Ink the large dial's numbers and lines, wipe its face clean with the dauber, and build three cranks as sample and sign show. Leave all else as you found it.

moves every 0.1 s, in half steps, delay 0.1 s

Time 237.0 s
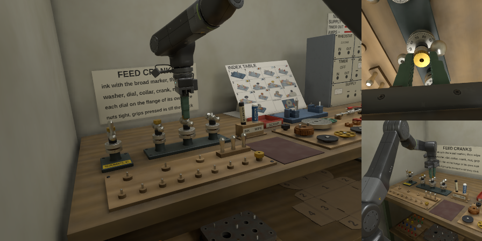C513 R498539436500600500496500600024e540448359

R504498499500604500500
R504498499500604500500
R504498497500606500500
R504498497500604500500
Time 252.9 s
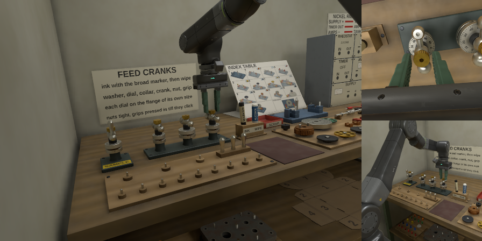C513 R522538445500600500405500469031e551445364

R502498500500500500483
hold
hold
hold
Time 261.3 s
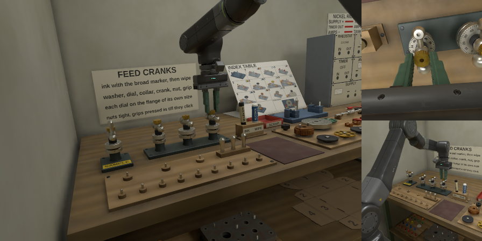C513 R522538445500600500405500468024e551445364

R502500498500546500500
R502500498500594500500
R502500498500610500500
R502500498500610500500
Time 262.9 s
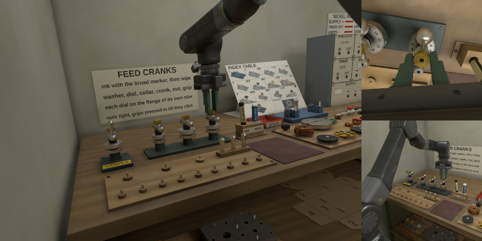C513 R522538446500600500587500549024e551445364

R501500496500610500500
R501500496500610500500
R501500496500612500500
R501500496500612500500
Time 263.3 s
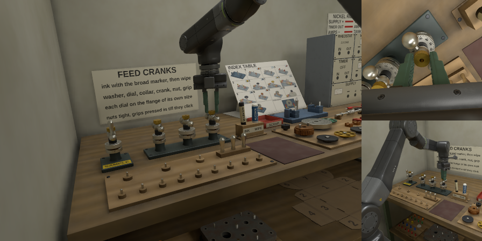C513 R522538446500600500595500468024e551445364

R501500496500610500500
R501500496500610500500
R499500496500612500500
R499500496500612500500
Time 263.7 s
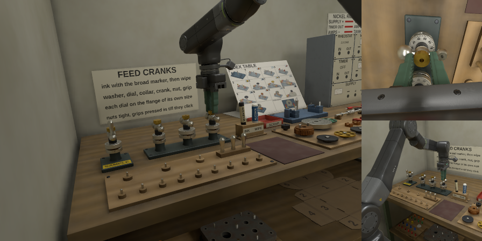C513 R522538446500600500540500409024e551445364

R499500496500612500500
R500500498500612500500
R500500498500610500500
R500500498500602500500
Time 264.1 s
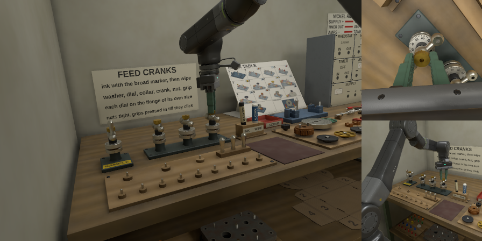C513 R522538445500600500459500409024e551445364

R500500498500564500500
R500500498500524500500
hold
hold
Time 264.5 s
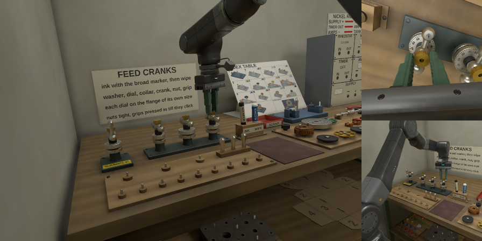C513 R522538445500600500427500432024e551445364

R500500498500500500510
R500500498500500500507
hold
hold
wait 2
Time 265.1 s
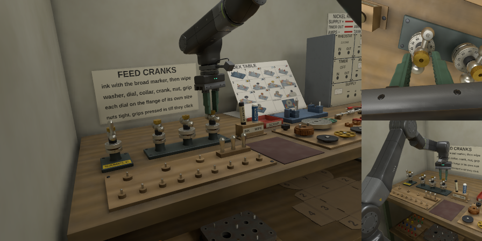C513 R522539445500600500427500432031e551446364

R502496498500492502500
R502496498500452502500
R502498500500412500500
R502500500500392500500
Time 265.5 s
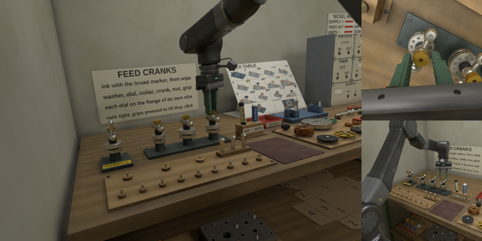C513 R522538445500600500445500416031e551445364

R502498498500390500500
R502498498500390500500
R502498498500388500500
R502498498500388500500
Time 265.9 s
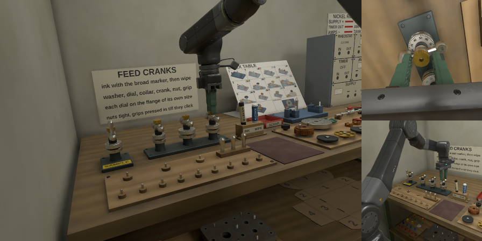C513 R522538445500600500525500403031e551445364

R502498498500388500500
R502498498500390500500
R502500500500390500500
R500498500500388500500
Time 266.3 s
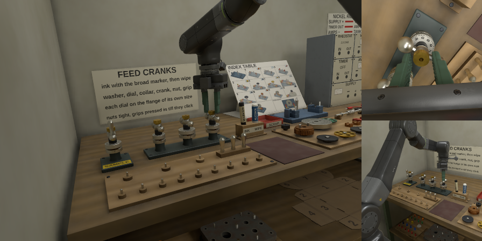C513 R522538445500600500588500453031e551445364

R500498498500388500500
R502498498500390500500
R502498498500390500500
R502498498500388500500
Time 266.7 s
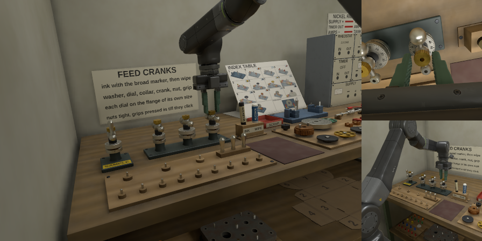C513 R522538445500600500594500534031e551445364

R502498498500388500500
R502500498500390500500
R502500500500390500500
R502498500500388500500
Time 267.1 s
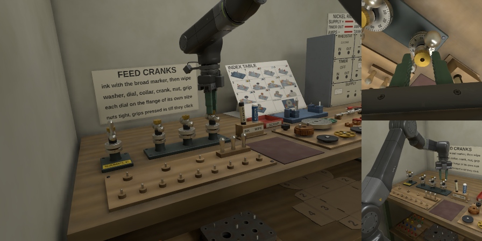C513 R522538445500600500538500593031e551445364

R502498498500388500500
R502498498500390500500
R500498498500390500500
R500498498500388500500
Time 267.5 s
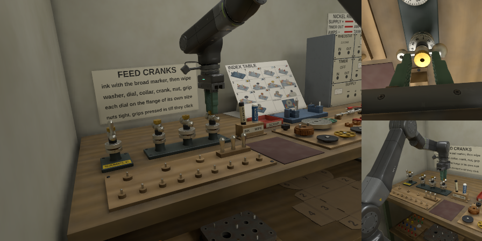C513 R522538445500600500457500590031e551445364

R502498498500388500500
R502498500500390500500
R502498500500390500500
R502500498500388500500
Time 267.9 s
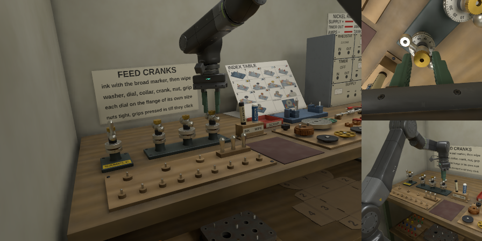C513 R522538445500600500404500528031e551445364

R502498498500396502500
R500498498500436502500
R502498500500478500500
hold
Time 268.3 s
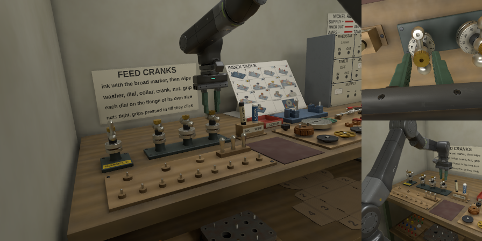C513 R522538445500600500405500469031e551445364

R502498498500500500483
hold
hold
hold
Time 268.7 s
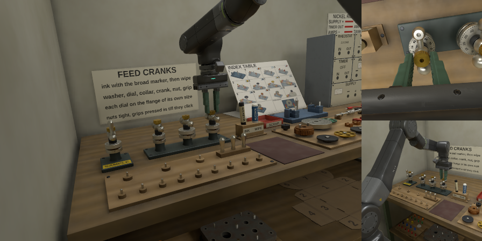C513 R522538445500600500405500469024e551445364

hold
hold
R500498498502546500500
R500498498502592500500
R500498500500610500500
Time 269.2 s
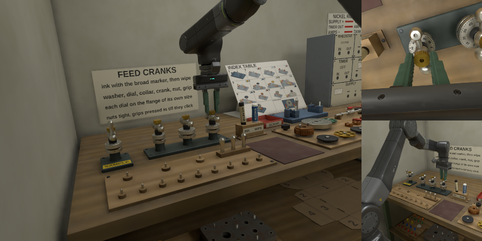C513 R522538445500600500400500492024e551445364

R502498500500612500500
R502498500500612500500
R502498498500610500500
R502498498500610500500
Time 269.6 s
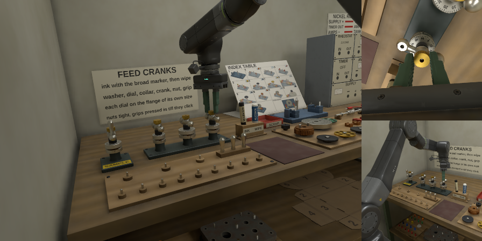C513 R522538445500600500427500568024e551445364

R502500498500612500500
R502498498500612500500
R502498498500610500500
R502498498500610500500
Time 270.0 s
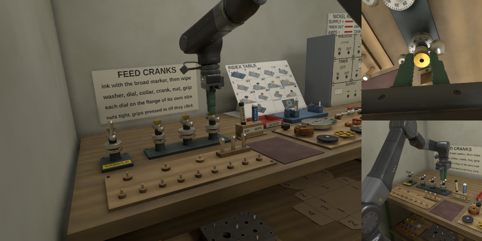C513 R521538445500600500501500600024e551445364

R504498497500612498500
R504498497500612498500
R503500495500612500500
R501498496500610500500
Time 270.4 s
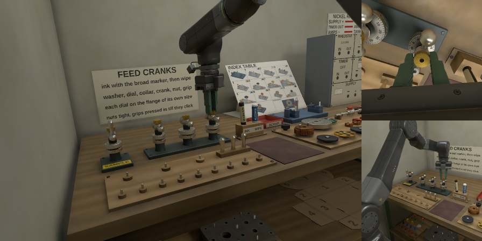C513 R522538446500600500575500566024e551445364

R501498496500610500500
R501498496500612500500
R501498496498612500500
R501500496498610500500
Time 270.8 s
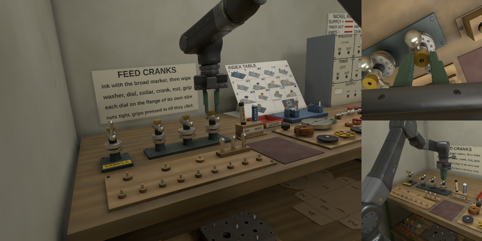C513 R522538446500600501599500489024e551445364

R501500496500610500500
R501498496500612500500
R499498496500612500500
R499498496500612500500
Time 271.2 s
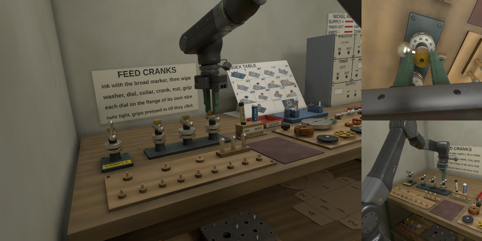C513 R522539446500600500558500419024e551445364

R499498496500610500500
R499500496500610502500
R499500496500612502500
R500498498500612500500
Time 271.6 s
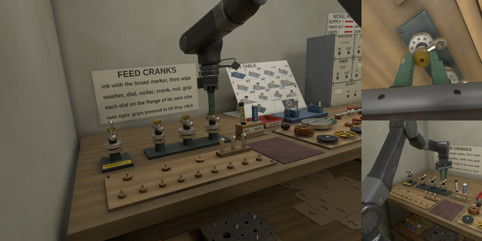C513 R522539445500600500479500402024e551445364

R500498498500604500500
R500498498500564500500
R500498498500522500500
hold
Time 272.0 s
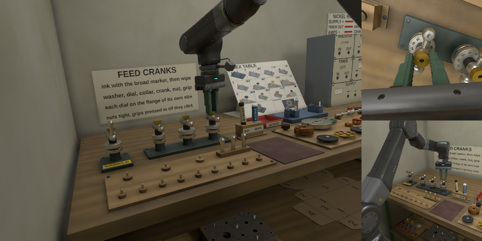C513 R522539445500600500428500431024e551446364

hold
R500498498500500500510
R500498498500500500507
hold
hold
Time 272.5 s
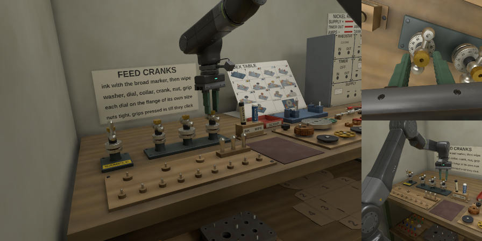C513 R522539445500600500427500431034e551446364

R502500498500476500500
R502500498500432502500
R502498500500400502500
R502496500500390500500
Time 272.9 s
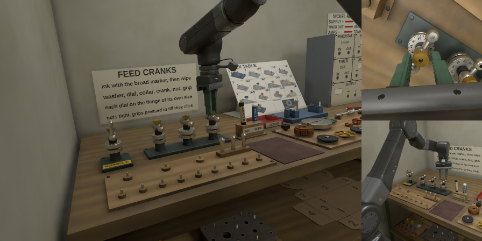C513 R521539445500600500454500411031e551446364

R502498498500388500500
R502500498500388500500
R502498498500390500500
R502498498500390500500
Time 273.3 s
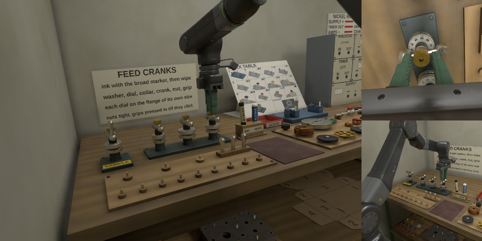C513 R522539445500600500535500406031e551445364

R502498498500388500500
R502498500500388500500
R500498500500390500500
R502500498500390500500
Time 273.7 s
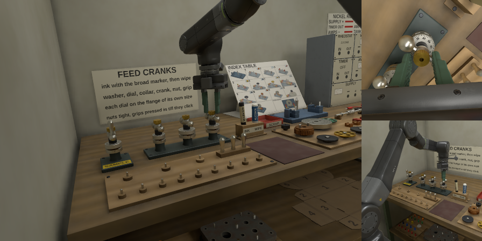C513 R522539445500600500593500463031e551445364

R502500498500390500500
R502498498500390500500
R502498498500388500500
R502498498500388500500
